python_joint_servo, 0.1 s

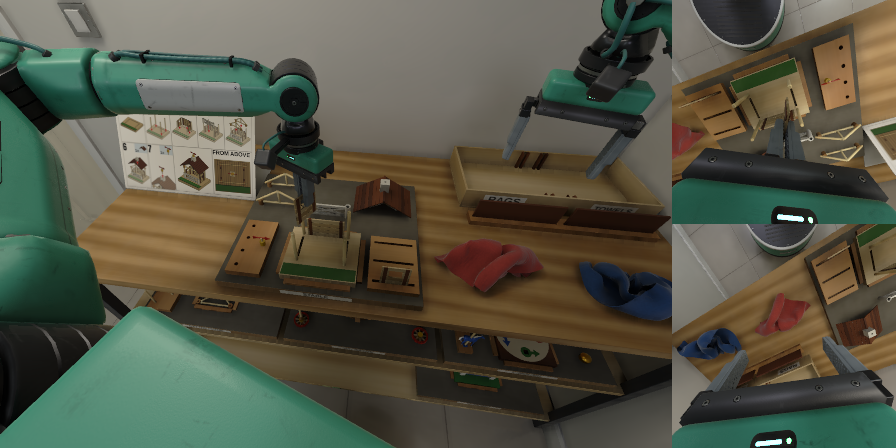R joints 108 26 -90 85 -75 99 -120, 624 -99 314, 1 0 -100, 0 100 0, 110. L joints 115 59 -110 120 102 -85 47, 490 280 195, 0 -1 -100, 20 98 -1, 4. Torso joints 602. Camera 127 36 573, 62 30 -72, 44 -90 0
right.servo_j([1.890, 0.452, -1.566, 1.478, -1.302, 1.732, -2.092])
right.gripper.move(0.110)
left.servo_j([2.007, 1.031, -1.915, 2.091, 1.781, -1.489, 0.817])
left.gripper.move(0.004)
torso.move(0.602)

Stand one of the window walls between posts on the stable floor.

right.servo_j([1.890, 0.452, -1.567, 1.477, -1.302, 1.732, -2.093])
left.servo_j([1.989, 1.090, -1.936, 2.108, 1.737, -1.478, 0.946])
left.gripper.move(0.000)
